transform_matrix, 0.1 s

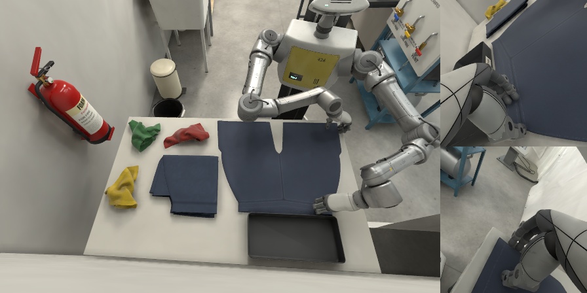R 291 220 16, 0 -1 -100, -30 95 -1, 44, tips 14 20 134, 24 80 135, 6 81 135, -11 80 131. L 712 242 17, 1 0 -100, -41 91 -1, 43, tips 14 -21 134, 25 -80 135, 6 -80 135, -11 -81 131. Base. Camera 1057 -56 919, -43 -22 -87, -38 92 -4
right matrix: -0.953 -0.302 0.002 0.291 -0.302 0.953 -0.010 0.220 0.001 -0.010 -1.000 0.016; gripper: 0.044; thumb: 0.014 0.020 0.134; index: 0.024 0.080 0.135; middle: 0.006 0.081 0.135; ring: -0.011 0.080 0.131
left matrix: -0.911 -0.412 0.007 0.712 -0.412 0.911 -0.004 0.242 -0.004 -0.007 -1.000 0.017; gripper: 0.043; thumb: 0.014 -0.021 0.134; index: 0.025 -0.080 0.135; middle: 0.006 -0.080 0.135; ring: -0.011 -0.081 0.131
base: 0.000 0.000 0.000

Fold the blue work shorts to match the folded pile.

right matrix: -0.954 -0.301 -0.002 0.292 -0.301 0.954 -0.006 0.218 0.004 -0.006 -1.000 0.013; gripper: 0.000; thumb: 0.018 0.059 0.122; index: 0.023 0.059 0.130; middle: 0.006 0.070 0.132; ring: -0.011 0.077 0.131
left matrix: -0.911 -0.411 0.021 0.712 -0.412 0.910 -0.050 0.240 0.002 -0.054 -0.999 0.014; gripper: 0.023; thumb: 0.015 -0.025 0.134; index: 0.025 -0.075 0.135; middle: 0.006 -0.075 0.135; ring: -0.011 -0.077 0.131
